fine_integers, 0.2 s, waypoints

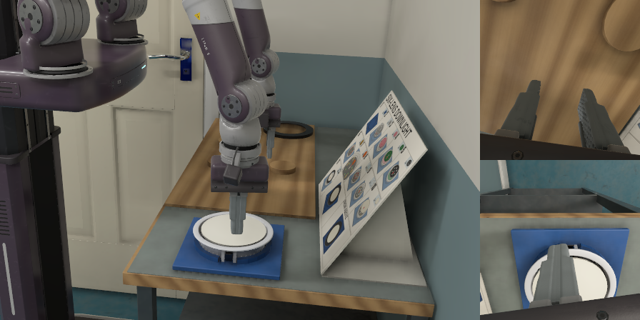R 444 -346 109, -1 0 -100, -98 -19 1, 0. L 440 85 90, 0 -1 -100, 99 17 -1, 44. Base. Camera 543 -1175 553, -11 93 -36, 99 13 4
44413,-34551,10950,24199,-20018,-112,0,44039,8534,8999,20215,23970,-212,4413,0,0,0

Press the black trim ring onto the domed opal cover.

44370,-34515,11019,24130,-20096,-63,14,44067,14714,8583,19383,24755,-41,4413,-4,53,7
